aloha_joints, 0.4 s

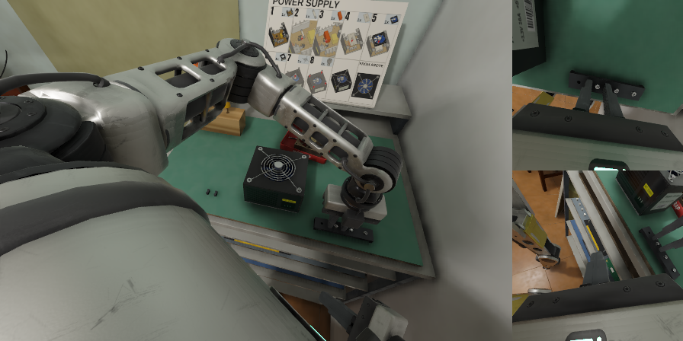R joints -28 9 -17 131 -136 74 -97, 231 -13 29, 17 76 -63, 86 20 47, 0. L joints 81 23 -107 102 -103 72 -69, 384 54 39, 0 0 -100, 49 -87 0, 21. Torso joints 478. Base. Head 44 51. Camera 95 53 506, 45 44 -78, 69 -72 0
[1.410, 0.405, -1.863, 1.773, -1.794, 1.254, -1.206, 0.19, -0.496, 0.164, -0.294, 2.288, -2.382, 1.293, -1.698, 0.00, 0.478, 0.000, 0.000, 0.000, 0.766, 0.889]

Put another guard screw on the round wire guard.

[1.407, 0.404, -1.865, 1.772, -1.798, 1.252, -1.205, 0.00, -0.496, 0.164, -0.294, 2.288, -2.382, 1.293, -1.698, 0.00, 0.478, 0.000, 0.000, 0.000, 0.764, 0.888]
